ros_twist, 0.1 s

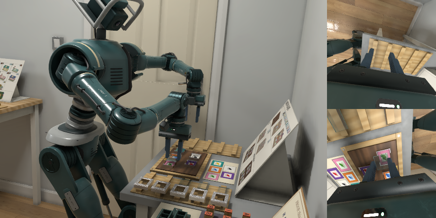R 376 -76 854, 0 0 -100, -100 1 0, 33. L 358 296 906, 0 1 -100, 100 1 0, 43. Base. Camera 648 -1158 1282, -28 93 -22, 95 30 6

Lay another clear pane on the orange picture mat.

right_twist: {linear: {x: -0.030, y: 0.192, z: -0.023}, angular: {x: 0.00, y: 0.00, z: 0.00}}
right_gripper: {position: 0.027}
left_twist: {linear: {x: 0.000, y: 0.000, z: 0.000}, angular: {x: 0.00, y: 0.00, z: 0.00}}
left_gripper: {position: 0.043}
cmd_vel: {linear: {x: 0.000, y: 0.000}, angular: {z: 0.00}}
